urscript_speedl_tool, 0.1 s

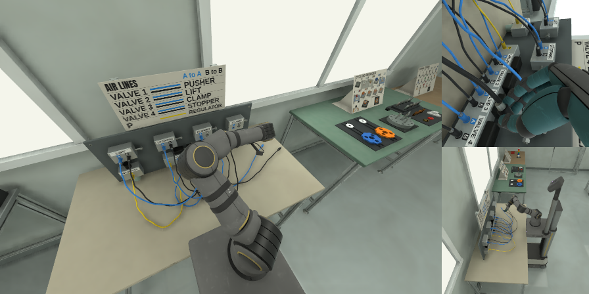R 45 521 516, -13 80 58, -99 -4 -17, 9, tips 12 28 104, 20 49 106, 5 49 105. Base. Camera 758, 0 72 69, 100 0 0

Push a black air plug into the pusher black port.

speedl(in_tool([-0.100, 0.158, 0.061, -0.30, 0.10, -0.44]), a=5)
rq_move(255)
set_thumb([0.000, 0.000, 0.000])
set_index([0.000, 0.000, 0.000])
set_middle([0.000, 0.000, 0.000])
set_base([0.000, 0.000, 0.00])
